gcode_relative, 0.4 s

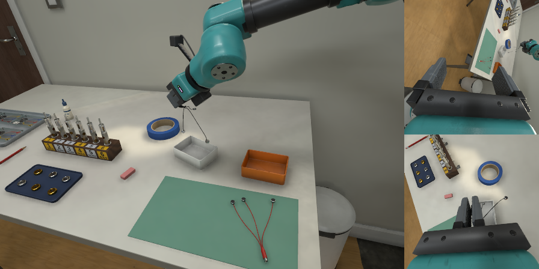R 919 -127 978, 74 -15 -65, -21 -98 -1, 7. L 454 312 1029, 79 -15 -60, 28 -78 56, 94. Camera 599 346 1236, 40 -74 -55, -90 -43 -8

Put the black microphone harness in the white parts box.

T1 G91 G1 X10.2 Y-22.6 Z-2.0 A-0.5 B-0.3 C1.5 S0.3
